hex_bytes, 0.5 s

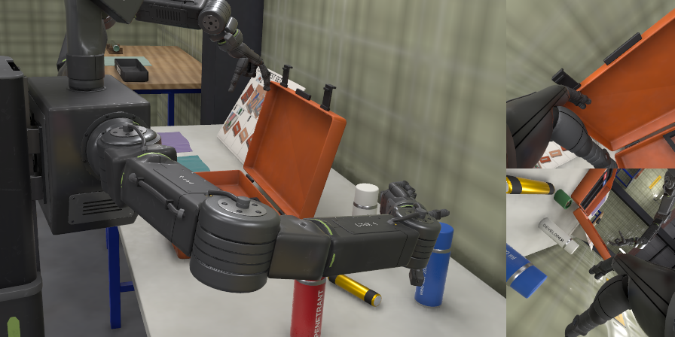R 307 383 973, 74 5 67, -67 2 74, 80, tips 13 -7 104, 20 86 105, 5 86 105, -9 33 55, -18 32 50. L 6 301 1524, 0 100 0, -89 0 -45, 81, tips 13 11 103, 20 -89 104, 5 -90 105, -8 -33 56, -18 -32 50. Base. Camera 607, 2 32 95, 100 -5 0

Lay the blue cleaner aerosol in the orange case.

C2A8547EB8197F381E02E800800800800800800800800800800800800800800800800800800800800800000800800800800800800800800800800800800800800800800800800
